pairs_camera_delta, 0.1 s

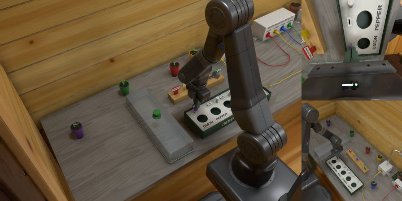R 209 20 1310, 5 68 73, 52 60 -61, 2. Base. Camera 1077, -6 -68 -73

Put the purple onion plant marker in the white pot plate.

position x=+0 y=+2 z=+2 grip=-2 | base forward=+0 left=+0 turn_left=+0.0
